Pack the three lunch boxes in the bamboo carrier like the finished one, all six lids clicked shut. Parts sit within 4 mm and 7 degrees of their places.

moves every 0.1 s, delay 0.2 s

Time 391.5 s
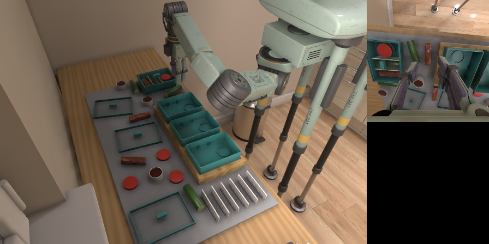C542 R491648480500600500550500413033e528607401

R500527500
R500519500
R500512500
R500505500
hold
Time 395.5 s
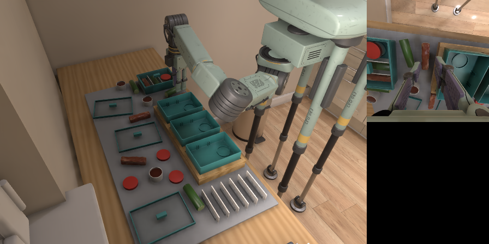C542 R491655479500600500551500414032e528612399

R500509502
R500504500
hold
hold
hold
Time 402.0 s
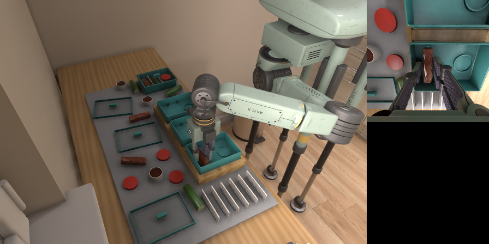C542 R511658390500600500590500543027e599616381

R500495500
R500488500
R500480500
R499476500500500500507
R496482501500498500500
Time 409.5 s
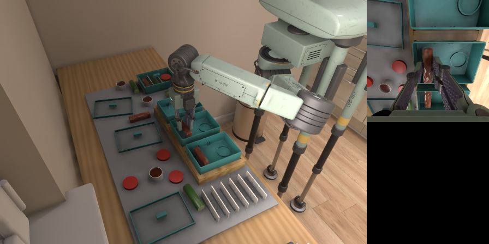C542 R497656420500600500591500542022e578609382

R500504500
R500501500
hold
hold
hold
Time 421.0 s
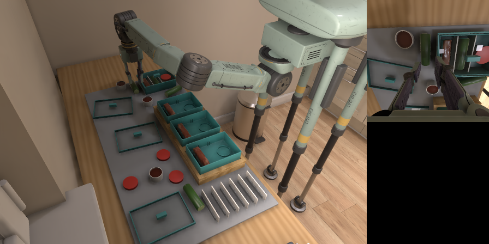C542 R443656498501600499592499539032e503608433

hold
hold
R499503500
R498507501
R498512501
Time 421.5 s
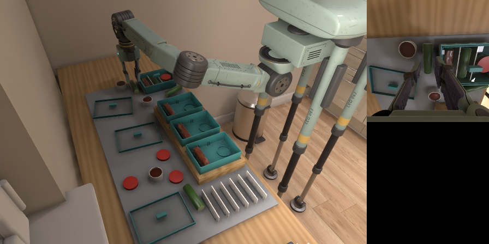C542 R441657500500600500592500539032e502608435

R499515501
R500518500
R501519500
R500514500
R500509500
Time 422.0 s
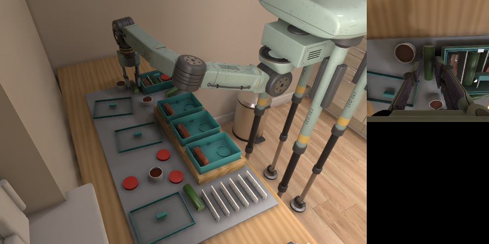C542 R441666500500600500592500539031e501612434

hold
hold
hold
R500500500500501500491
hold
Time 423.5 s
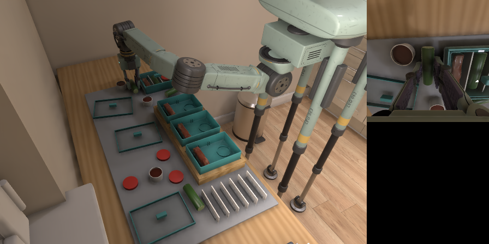C542 R441664500500600500592500538025e501612434

R511460489500499500500
R521467481
R531479472500499500500
R538490465
R541497462
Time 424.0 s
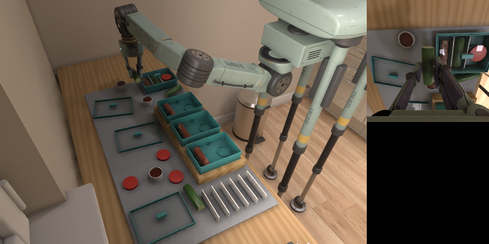C542 R449647493499600500592501539025e508603426

R543500460500499499500
R543501461
R543501461500499499500
R543500461500499499500
R542500462500499499500
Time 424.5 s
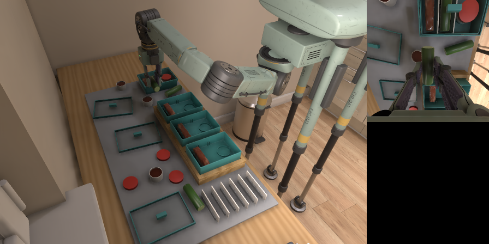C542 R474647470499600500591501541025e528602403

R540503464500499499500
R537504466500499499500
R526505475
R516505485
R507503494
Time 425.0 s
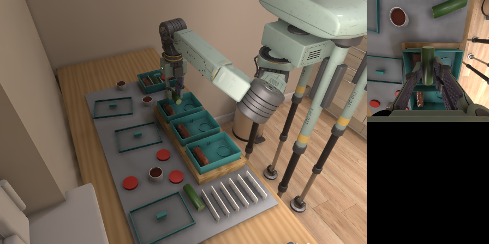C542 R491648453499600500591501542025e550606389

R503501498
hold
hold
R500508500500499499500
R500516500
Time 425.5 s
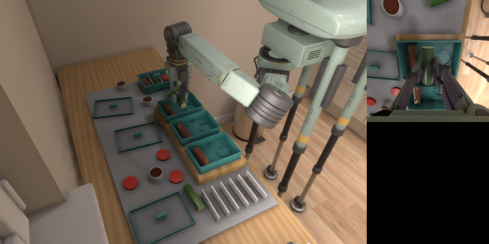C542 R493649453500600500591500542025e552607387

R500520500
R500520500
R500515500
R499509500
R498505499
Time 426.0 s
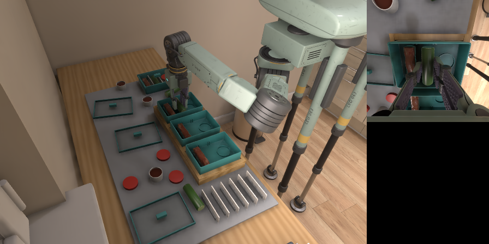C542 R492658453501600500590500543025e552611386

R497504498
R497504498
R498502499500500501511
hold
hold
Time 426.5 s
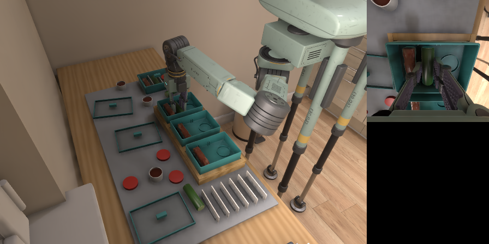C542 R491660452500600500590500543025e552612386

R500500500
hold
hold
hold
hold
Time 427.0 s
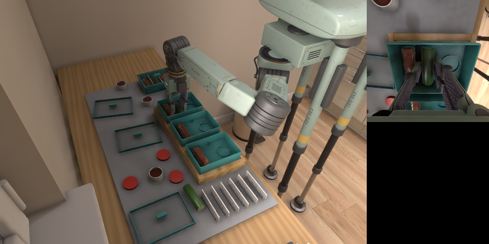C542 R491660452500600500590500543035e552612386

hold
hold
R500494500
R500487500
R500479500
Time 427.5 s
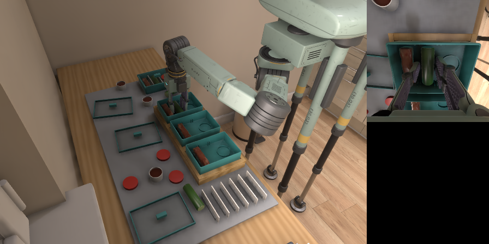C542 R491658452500600500590500543036e552612386

R500474501
R499478503500503500500
R499487507500506499500
R498495511500510499500
R498499516500514500500
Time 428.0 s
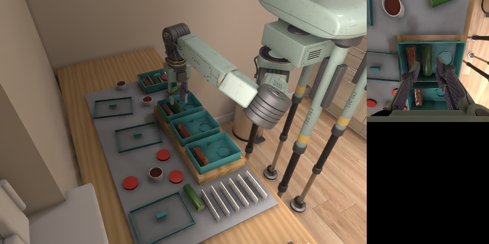C542 R491649454500600500593500538036e551607388

R498500519500517500500
R497500520500518500500
R497500521500519500500
R497500521500519500500
R497500521500519500500
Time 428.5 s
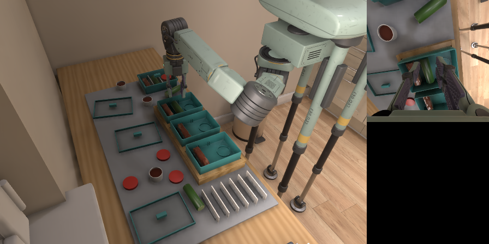C542 R490648463500600500599500510036e541608392

R497500520500518500500
R497501520500518500500
R497500520500518500500
R497500520501518500500
R497500521501518500500e486498511
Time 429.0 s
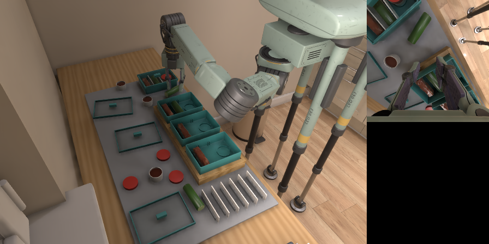C542 R488648475500600499596500473036e531610398

R498502521500518500500e489490513
R498504520500518501500e488493514
R497509520500519500500
R497514520500518500500
R497517519501517500500
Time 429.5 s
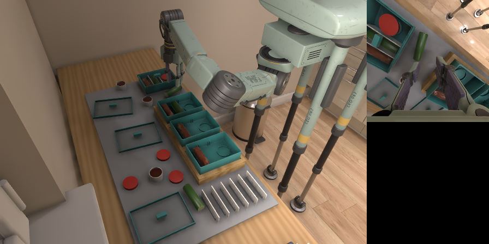C542 R487651486500600499581499442036e523608405

R498517516501515500500
R498513512500511500500
R499509508500507500500
R499504503
hold
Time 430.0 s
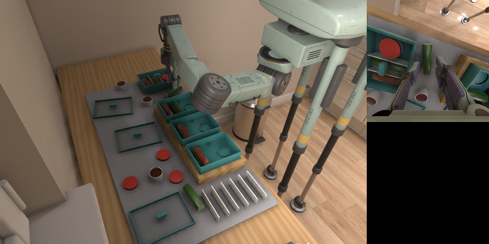C542 R486658493501600500568499426036e516613409

hold
hold
R501507499
R501514499
R500518499500499500500
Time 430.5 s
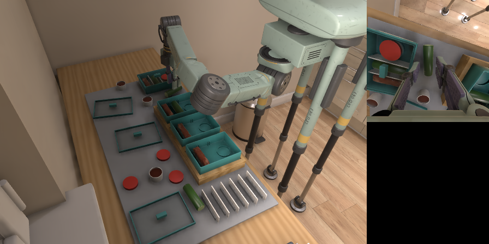C542 R486659493500600500568500426036e516614409

R500518500
R500514500
R500508499
R500503500
R500501500
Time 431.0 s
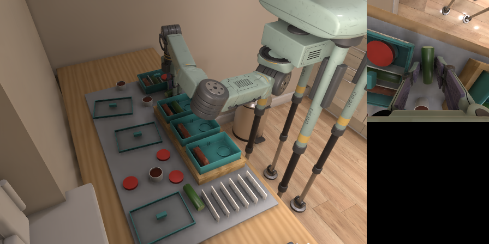C542 R486667492500600500568500427036e516618408

hold
R500500500500500500487
hold
hold
hold
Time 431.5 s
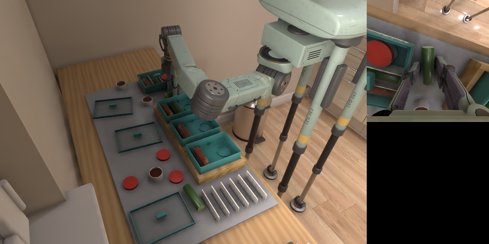C542 R486667492500600500568500427033e516618408

hold
hold
R500500500500500500497
hold
hold
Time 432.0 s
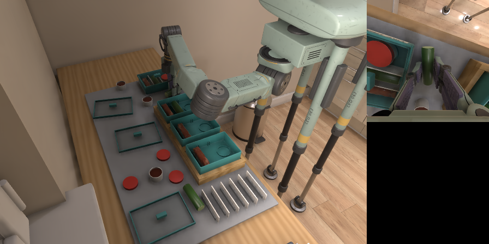C542 R486667492500600500568500427025e516618408

R500494500
R500486500
R500473498500499501500
R502464494500497500500
R504462486500493500500
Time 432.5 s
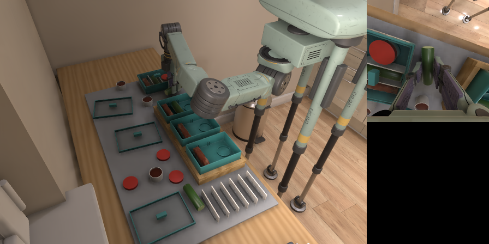C542 R486659492500600500569500428025e517615408

R506467478500489500500
R509478471500485500500
R510490467500482500500
R510497465500481500500
R511499464500481499500
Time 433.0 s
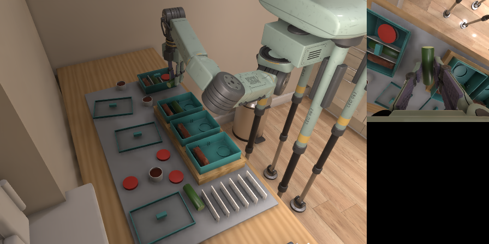C542 R490647480499600500583501444025e528608400

R511500464500481499500
R511500465499482500500
R511500464499481500500
R511500465500481499500
R510500464500481499500
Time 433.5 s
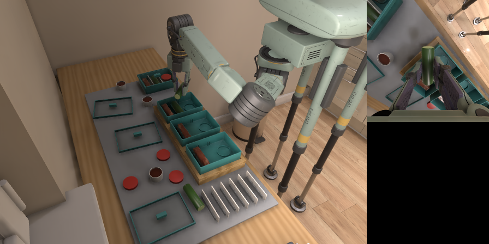C542 R495647461499600500597501477025e546609389

R511500464499481500500
R511500464499481500500e540496490
R511500465500482500500e544486496
R511500464500481499500e543487498
R511500465500481500500e537496498
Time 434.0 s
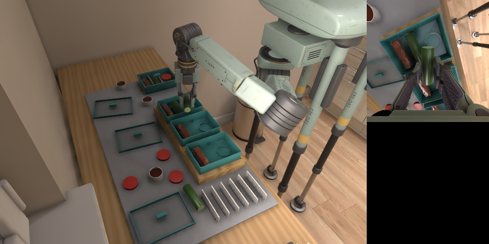C542 R502647439500600500599500515025e567608383

R509502467499483500500e530502497
R508504470499485500500e525503498
R507505478500488500500
R504503487500493500500
R502501494
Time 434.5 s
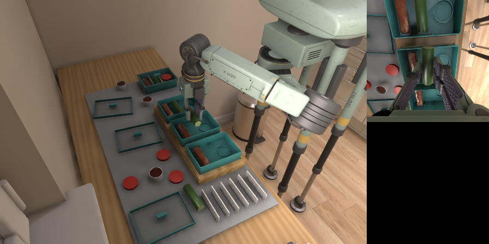C542 R506648425500600501591500541025e583608382

hold
R500500500
hold
R499501500
R499508500500499500500
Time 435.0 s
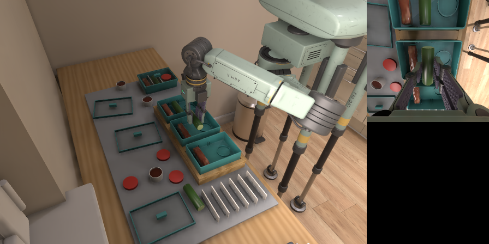C542 R506649424500600500591500542025e584608382

R500515500
R500519500
R500520500
R500515500
R500510500
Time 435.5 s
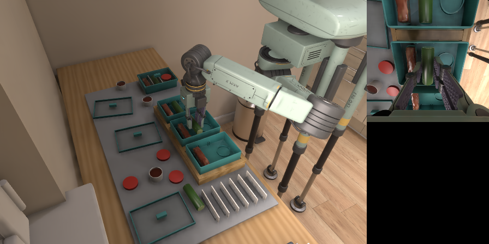C542 R506656423500600500590500543025e584612381

R498506499
R496504499
R496503499
R498502499500500500512
hold
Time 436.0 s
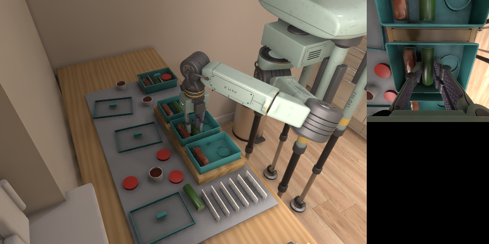C542 R505660423500600500590500543025e583613380

hold
hold
hold
hold
hold
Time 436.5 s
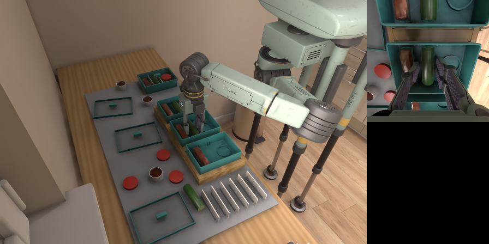C542 R505660423500600500590500543037e583614380

hold
R500494500
R500488500
R500480500
R500475500500500500497
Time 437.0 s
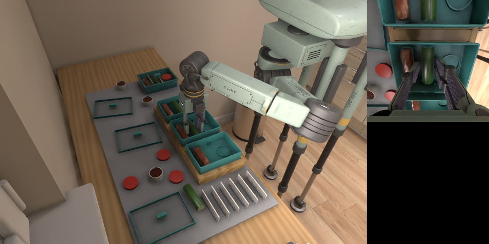C542 R505657423500600500590500543037e583612381

R500477496
R500486491
R499494479
R498499469500499500500
R498500458500498500500e514497502
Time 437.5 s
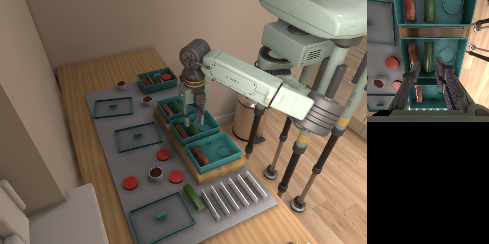C542 R505648417500600500590500543034e584609382

R498500451500498500500e517489505
R498500448500498500500
R497500448499498500500
R497500447499498500500
R498500448499498500500
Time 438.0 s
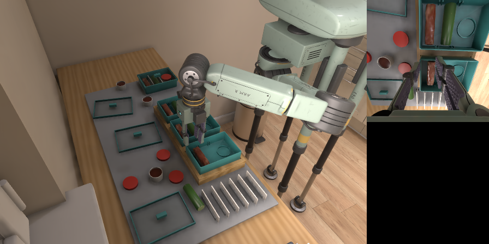C542 R503648390500600501589500547034e590609382

R498500448
R497501450499499500500
R497506457499498500500
R498511467
R499517479
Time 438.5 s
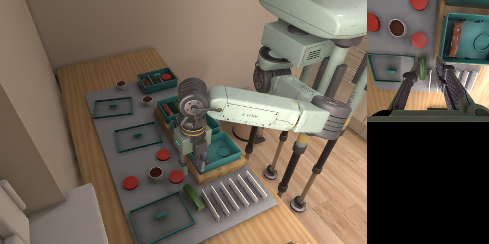C542 R502650365500600501587499549034e588612381

R499520489
R499518497
R499511500
R500506500
R500502500
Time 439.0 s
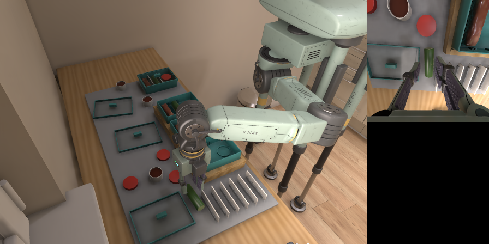C542 R502658361500600500587500549034e588616380

hold
hold
R499500501
R499502503
R498503504
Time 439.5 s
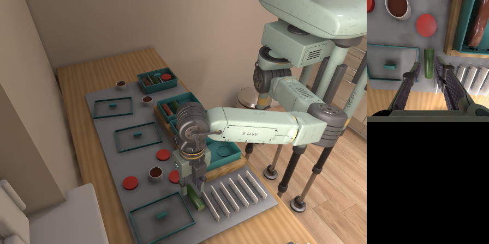C542 R502658361500600500587500549034e588617380

R498504504
R498504503
R499505501
R500505500
R500506500
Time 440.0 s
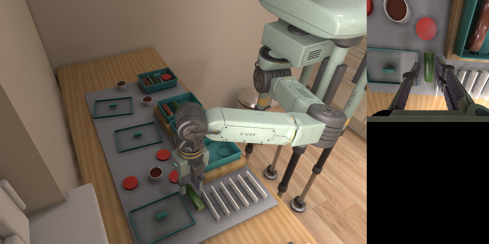C542 R501660363500600500587500549034e588618380

R500506500
R500506500
R500506500
R500506500
R500505500
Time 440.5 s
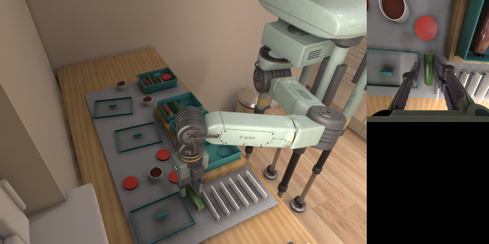C542 R501663363500600500587500549034e588619379

R500504500
hold
R499501499
R497500498
R496500498
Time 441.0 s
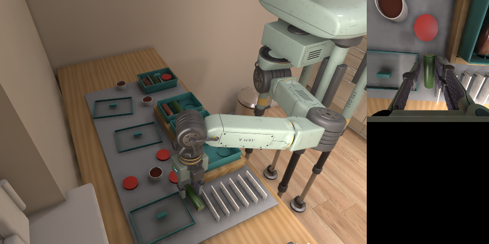C542 R501665362500600500587500549034e588620379

hold
R500501500
R501502500
R501503500
R500502500
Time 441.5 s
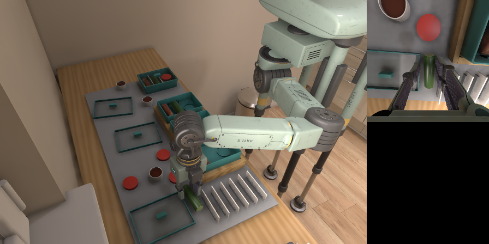C542 R500666362500600500587500549034e587620379

hold
hold
R500500500500499500489
hold
hold
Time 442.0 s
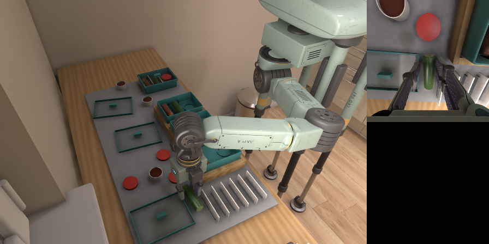C542 R500666362500600500587500550033e587620379

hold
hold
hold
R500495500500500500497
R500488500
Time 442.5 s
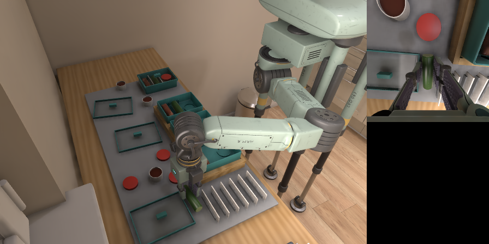C542 R500666362500600500586500550025e587620379

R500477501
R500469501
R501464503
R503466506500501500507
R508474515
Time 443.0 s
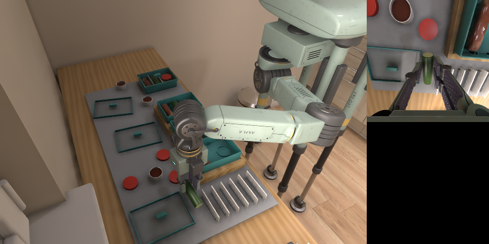C542 R500654362500600500586500550026e586614380

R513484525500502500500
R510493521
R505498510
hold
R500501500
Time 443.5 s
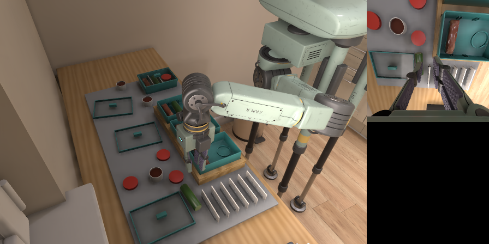C542 R504645371500600499588501548023e591610382

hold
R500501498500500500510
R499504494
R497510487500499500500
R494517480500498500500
